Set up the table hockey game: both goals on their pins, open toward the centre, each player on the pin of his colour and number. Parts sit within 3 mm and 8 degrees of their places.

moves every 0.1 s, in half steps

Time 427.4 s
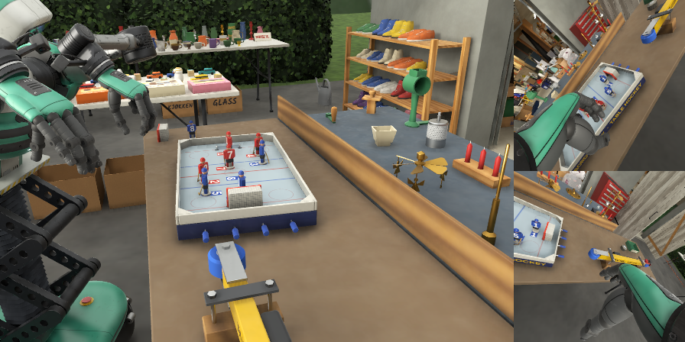C523 R418555411500600500594500466096t515488623i521606624m504606625r487607622l472604602e324546392 L425565484504600504402503517028t515475624i523432625m507432625r490460566l478461560e409529572

hold
hold
hold
L505500511500502500500t500505500i500495500m500495500
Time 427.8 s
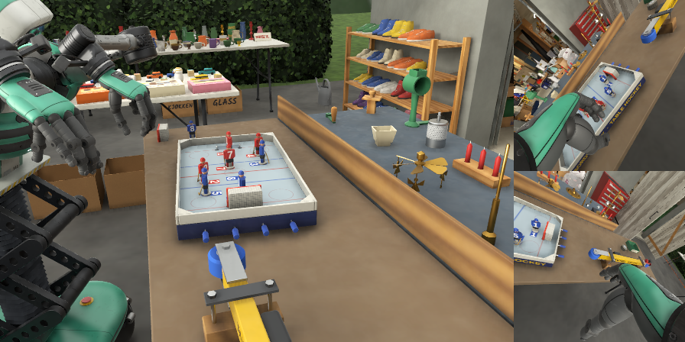C523 R418555410500600500594500466096t515488623i521606624m504606625r487607622l472604602e324546392 L425565484504600504402503517028t515475624i523432625m507432625r490460566l478461560e409529572

L515504524500504500500t500510500i500489500m500489500
L528508544500510500500t500515500i500485500m500485500
L535510564500518500500t500517500i500483500m500483500
L544512585498526502500t500518500i500483500m500483500
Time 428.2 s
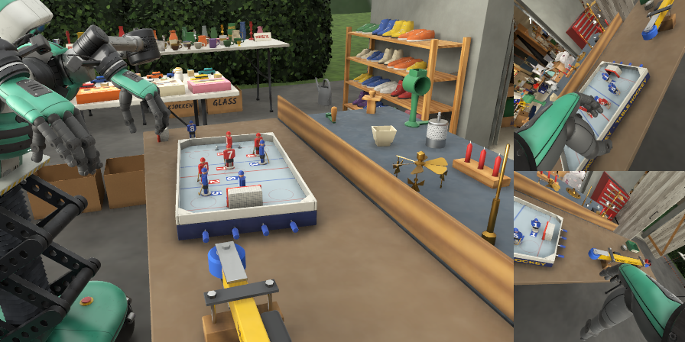C523 R418555410500600500594500466096t515488623i521606624m504606625r487607622l472604602e324546392 L430567493504600504403503525058t515490624i523416625m507416625r490460566l478461560e409532583

L548514602498530502500t500516500i500486500m500484500e480532628
L546518614500532502500i500490500e465534632
L540520619500534502500e449536630
L533520620500536502500e436536624
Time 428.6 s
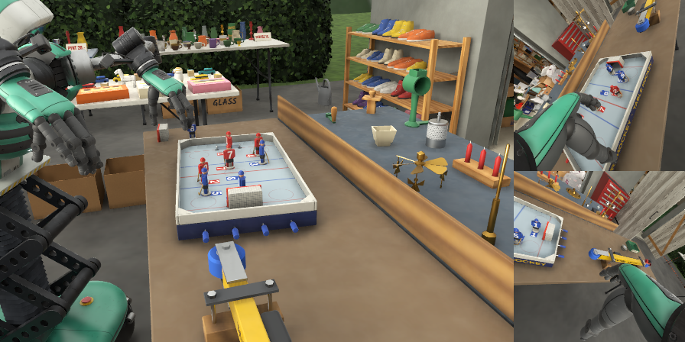C523 R418555410500600500594500466096t515488623i521606624m504606625r487607622l472604602e324546392 L440571516503600502412502547090t515505624i523400625m507401625r490460566l478461560e402540610

L525518623500534500500e425532613
L515520625500534502500e417528601
L504520626500534502500
L494522626500534502500
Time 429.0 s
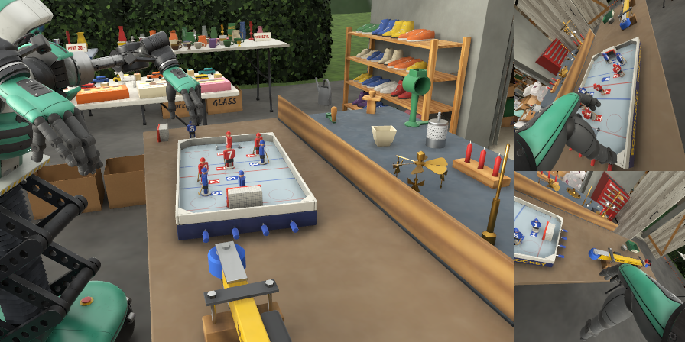C523 R418555410500600500594500466096t515488623i521606624m504606625r487607622l472604602e324546392 L443575543503600500427502568090t515506624i523400625m507401625r490460566l478461560e384546632

L484522625500534502500
L473520621502534502500
L461520620502536500500
L451520616502536502500
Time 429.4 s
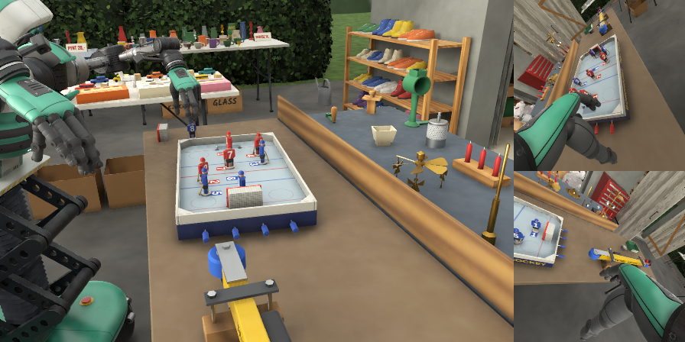C523 R418555410500600500594500466096t515488623i521606624m504606625r487607622l472604602e324546392 L438580569502600500447502585090t515506624i523400625m507401625r490460566l478461560e363548644

L444522611502534502500
L439522604502534502500
L434522598502534502500
L436520584501530504500
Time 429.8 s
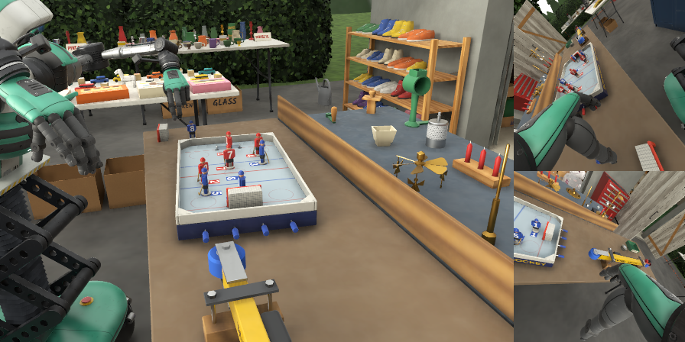C523 R418555410500600500594500466096t515488623i521606624m504606625r487607622l472604602e324546392 L425585592502600499469501595090t515506624i523400625m507401625r490460566l478461560e343545649

L444518569501526504500e447500503
L454518554502520502500
L464516539502514502500
L474514525502508502500
